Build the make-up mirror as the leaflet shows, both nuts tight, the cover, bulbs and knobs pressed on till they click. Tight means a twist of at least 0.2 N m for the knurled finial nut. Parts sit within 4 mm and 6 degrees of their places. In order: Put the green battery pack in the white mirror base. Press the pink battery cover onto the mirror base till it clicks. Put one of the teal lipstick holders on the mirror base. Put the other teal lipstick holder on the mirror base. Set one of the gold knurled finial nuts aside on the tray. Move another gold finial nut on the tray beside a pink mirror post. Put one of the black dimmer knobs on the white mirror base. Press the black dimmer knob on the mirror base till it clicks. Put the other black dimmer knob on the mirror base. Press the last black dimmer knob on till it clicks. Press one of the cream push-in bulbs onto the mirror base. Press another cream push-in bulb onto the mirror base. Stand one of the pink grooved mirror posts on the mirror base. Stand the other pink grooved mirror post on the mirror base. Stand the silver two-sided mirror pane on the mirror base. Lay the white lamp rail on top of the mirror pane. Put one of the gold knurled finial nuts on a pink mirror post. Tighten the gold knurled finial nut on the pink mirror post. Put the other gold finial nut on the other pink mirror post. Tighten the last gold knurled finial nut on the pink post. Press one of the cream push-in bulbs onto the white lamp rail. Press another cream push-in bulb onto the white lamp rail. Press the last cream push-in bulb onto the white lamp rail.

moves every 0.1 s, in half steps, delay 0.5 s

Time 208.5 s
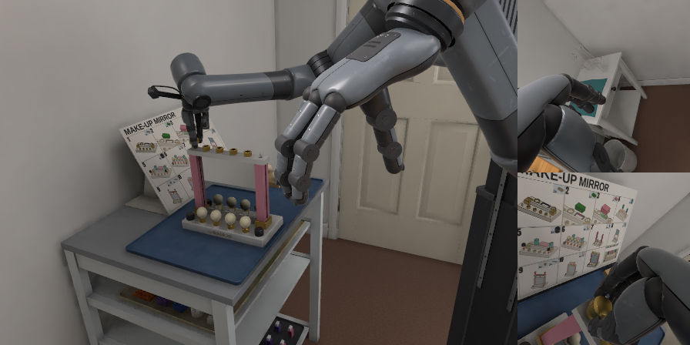C522 R454577500501600501495499600020t516528624i525567625m506563623r486543556e542536499 L519536339501600500596499527096t517513622i529394623m506393625r482393621e598554358

Ri500499500m500501501r500499505
Rr500499505
Rm500501500
hold
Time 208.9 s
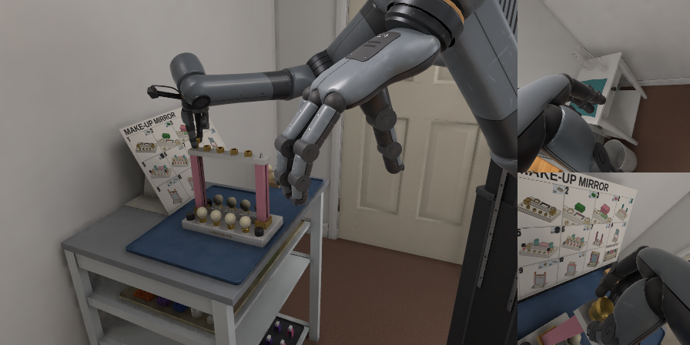C522 R453577500501600501496499600029t516524623i526571625m506568624r487542559e541536499 L519536339501600500596499527096t517513622i529394623m506393625r482393621e598554358

hold
R501498502500452500500
R501498502500406500500e566486584
R504498500500390500500
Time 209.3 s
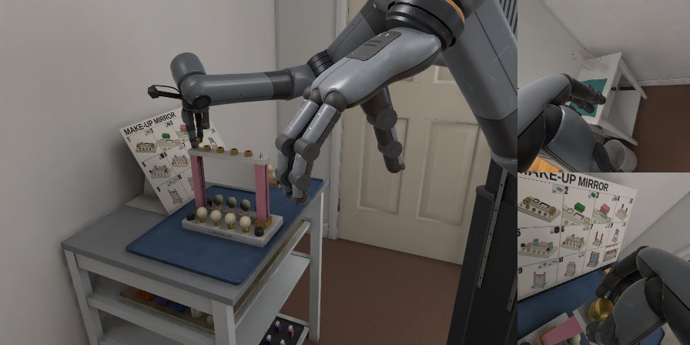C522 R453577500501600501496500600030t517523623i526571625m506570625r487540566e541536499 L519536340501600500596499527096t517513622i529394623m506393625r482393621e598554358

R504498500498386501500
R504500500498386501500e563444583
R502500499500386500500
R501498497498388501500
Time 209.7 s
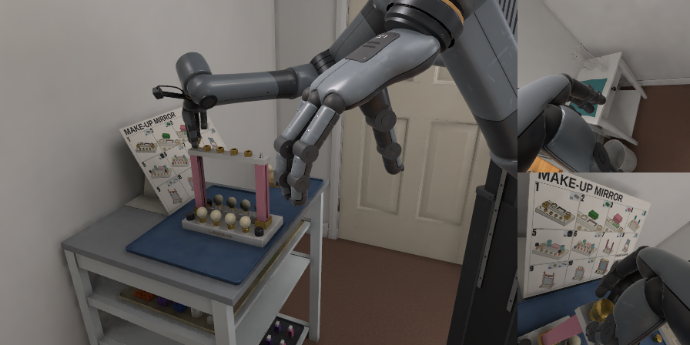C522 R453577500501600501462500593030t517523623i526570625m506571624r487540566e548534508 L519536339501600500596499527096t517513622i529394623m506393625r482393621e598554358

R502498499497392499500t499499501
R501498502498406501500t499498501
R499498503498418501500
R499498503498424501500
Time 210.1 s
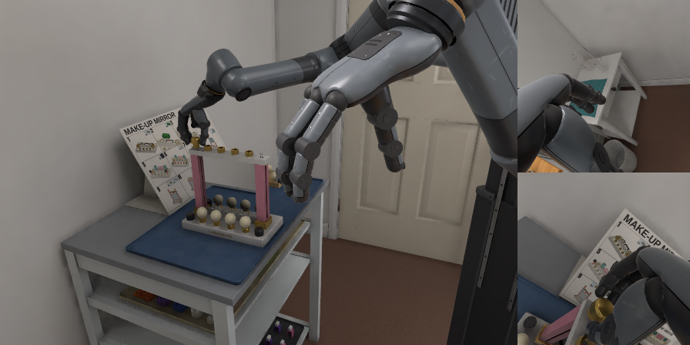C522 R454578501502600501409501542030t517524623i526570625m506571624r487540566e559527521 L519536340501600500596499527096t517513622i529394623m506393625r482393621e598554358

R498496504498426501500
R498498501497424499500
R497498499497420499500
R499498498499406498500
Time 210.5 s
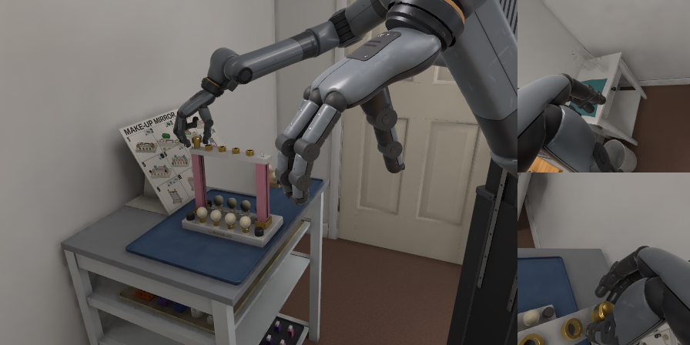C522 R455578501502600502405502467031t517523624i526570625m506571624r487540566e561510532 L519536340501600500596499527096t517513622i529394623m506393625r482393621e598554358

R498498497499394498500t500505499i500498500m500498500
R495500496499388498500t500507499i500495500m500495500
R497502495500394500500t500506500
R500498496500434500500t500504500i500495500m500495500
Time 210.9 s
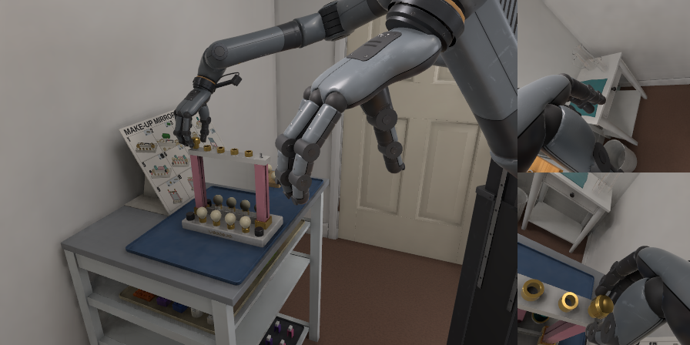C522 R454578502501600501439502421032t516522624i526570625m506571624r487540566e553505531 L519536339501600500596499527096t517513622i529394623m506393625r482393621e598554358

R501496497501476497500t501502499i500498499m500499499
Rt502515495i499492497m500494497r500500498
R504498502500508500500t503522492i499489496m500492496r500500497
R501500502501548502500t502522493i499488497m500492497
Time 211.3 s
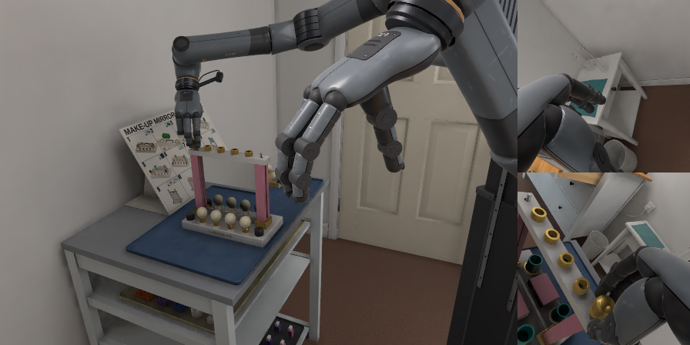C522 R454578501500600500522500402022t517528623i525567625m506567624r487540566e529509512 L519536340501600500596499527096t517513622i529394623m506393625r482393621e598554358

R500500500500590500500t503522492i499487496m500492497r500500497
R504498500500608500500r500500497e607498590
R505498501500610500500t504523491i499486496m500491497
R502498499498598501500t504526490i499483495m500488496r500500497
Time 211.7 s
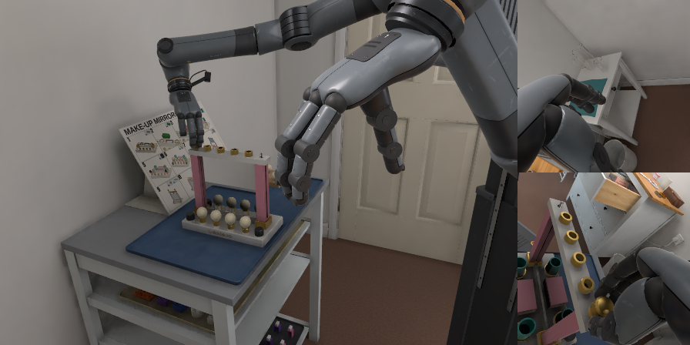C522 R454578501501600500532500405017t517531623i525566624m506563623r487540565e525509508 L519536339501600500596499528096t517513622i529394623m506393625r482393621e598554358

R501498497499586503500
R500500496499578503500t504523491i499485495m500490496r500501497
R501500495499576503500t503520493i499489497m500492497e544502516
R501500497499576503500t503515496i499491498m500495498r500501498e540536502
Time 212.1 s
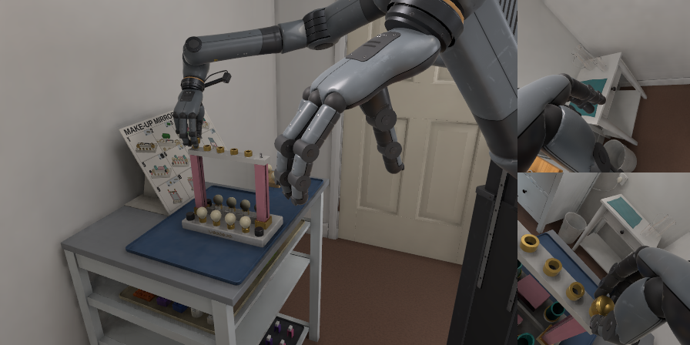C522 R454578502502600502466502406016t516532622i525566624m506563623r487540562e541510523 L519536340501600500596499527096t517513622i529394623m506393625r482393621e598554358

R502500499499578503500t503512497i499493498m500496499r500501499
R502500499500588500500t502509498i499494498m500497499r500501499
R499500498500602500500t502506499i500495499m500499500r500501499
R496500498503610501500t502505499i500496499
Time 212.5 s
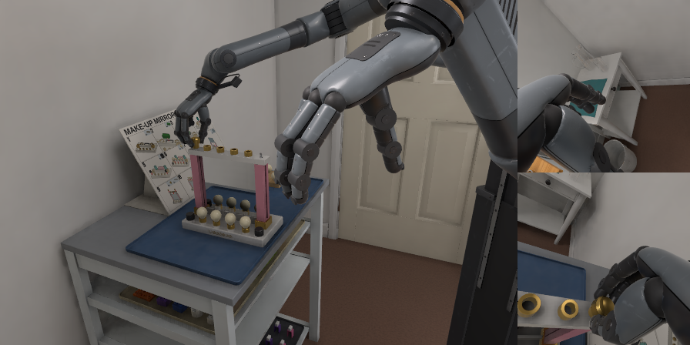C522 R454578501502600501416502445015t516531623i525565624m506562623r487541558e555504533 L519536339501600500596499527096t517513622i529394623m506393625r482393621e598554358

R496500498503612501500t502506498i500495499
R496500498503612501500
R499500498503614501500
R499500498502614499500t502509498i500494499m500497499
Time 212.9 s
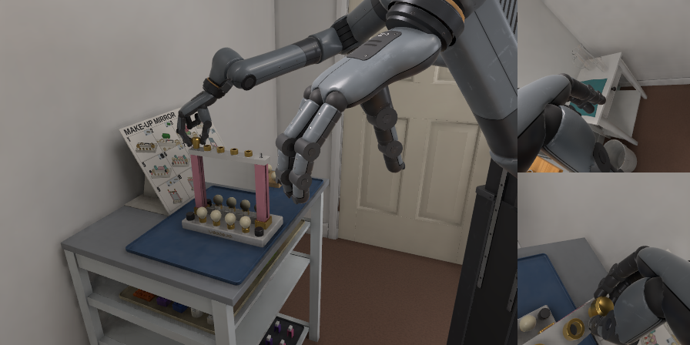C522 R455578501502600500400502506017t516530623i525565624m506562624r486542557e562514531 L519536340501600500596499527096t517513622i529394623m506393625r482393621e598554358

R498500497502604499500t501509498i500495499e424516410
R500500496502564499500t500503500i500498500m500499500
R501498497502524499500t500499500i500501500m500501500
Rt501498500i500502500m500502500
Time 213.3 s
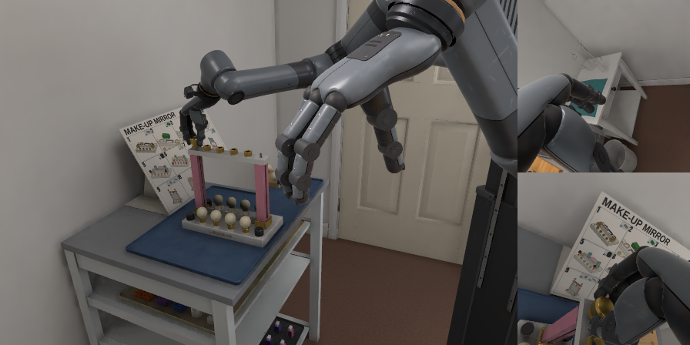C522 R454578501501600500448500585018t517530623i525565625m506563624r486543556e552533512 L519536339501600500596499527096t517513622i529394623m506393625r482393621e598554358

Rt501498500i500502500m500503500
Rt500498500i500503500m500503500
Rt500496500i500503500m500504500
Rm500504500r500499502
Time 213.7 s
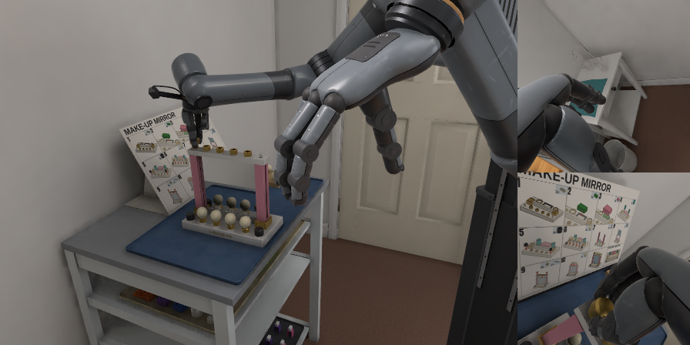C522 R453577500500600500495500600018t516529623i525566625m506563624r486543556e542536500 L519536339501600500596499527096t517513622i529394623m506393625r482393621e598554358

Rr500499505
R501500502m500502500r500499505
Rr500499505
Rt500499500r500499505
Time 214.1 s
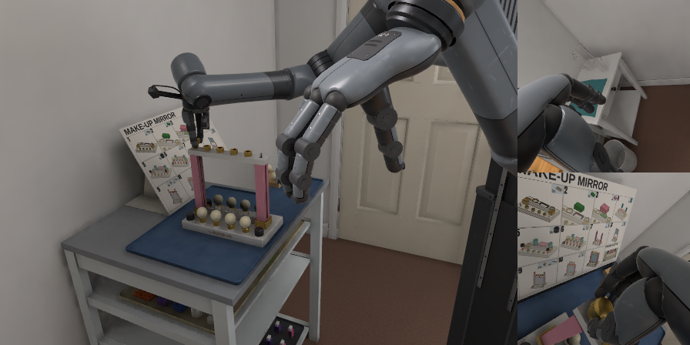C522 R454577500501600500496500600024t516527623i525569625m506566624r486543556e542536499 L519536340501600500596499527096t517513622i529394623m506393625r482393621e598554358

Rr500499505
hold
hold
R500498500500452500500
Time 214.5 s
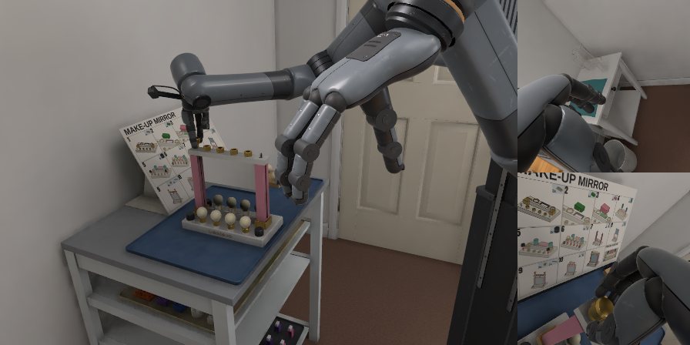C522 R454577500501600500496500600029t516524623i526570625m506570624r487541561e541536499 L519536339501600500596499527096t517513622i529394623m506393625r482393621e598554358

R500498500500404500500
R504498500500388500500e573470596
R504496500500388500500
R503498501500386500500
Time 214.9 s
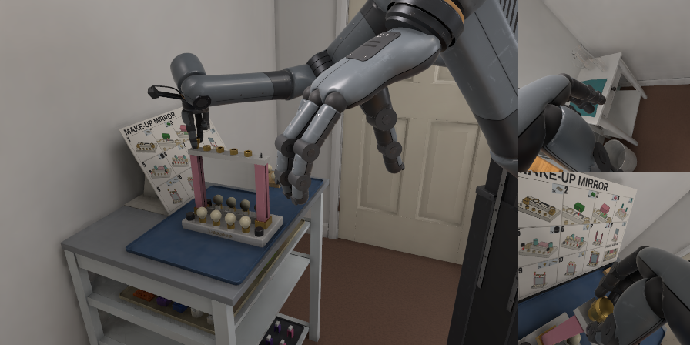C522 R453577500501600500496500600030t516523623i526570625m506570624r487540566e541536499 L519536339501600500596499527096t517513622i529394623m506393625r482393621e598554358

R502500499497386499500
R502500499497390499500e529422564
R500498500498394501500
R501496502497404502500
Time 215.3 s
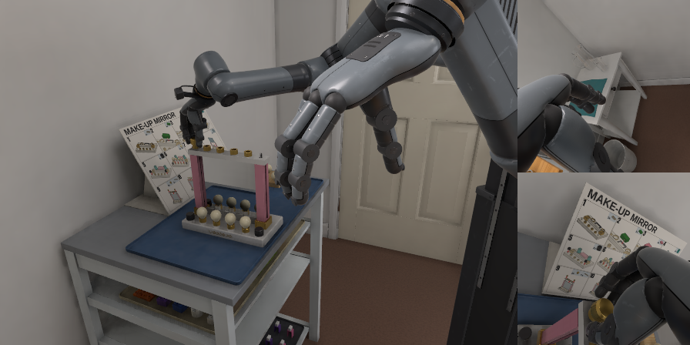C522 R454577500502600501435500576030t516523623i526570625m506570624r487540567e552533513 L519536340501600500596499527096t517513622i529394623m506393625r482393621e598554358

R500498504498418501500t500499501
R498498504498424501500
R497496502498424501500
R497496499497424499500
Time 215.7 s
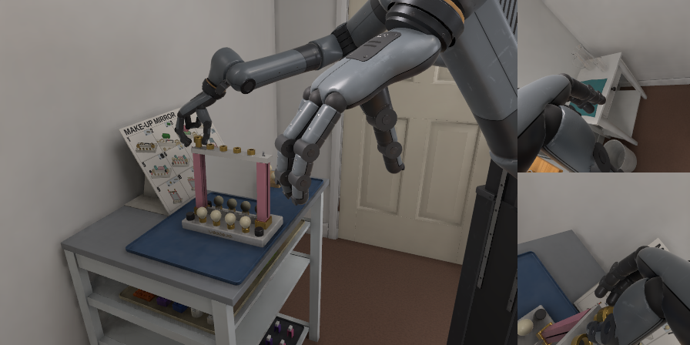C522 R454578501502600502400502501030t517524623i526570625m506570624r487540567e562519528 L519536339501600500596499527096t517513622i529394623m506393625r482393621e598554358

R499498498497420499500
R499498498499406498500
R497498499499394498500t500505500i500496500m500498501
R496500498499388498500t500507500i499493500m500496501
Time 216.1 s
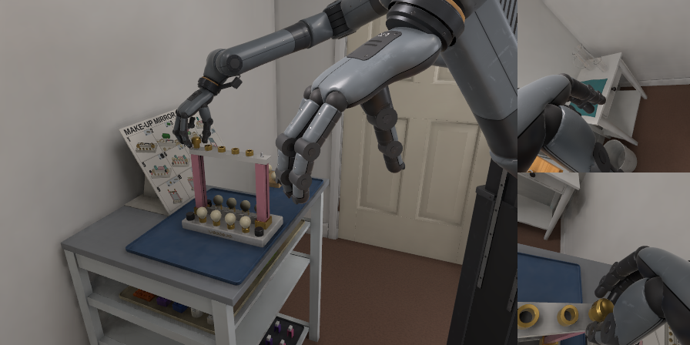C522 R454578501501600502419502442031t517523624i526570625m506570624r487540567e557504533 L519536340501600500596499527096t517513622i529394623m506393625r482393621e598554358

R497502495500394500500t500506499m500496500
R499500494500434500500t500502499i500498499m500499499
Rt500507498i500496499m500498499r500500499
Rt501511497i500494498m500496498r500500497
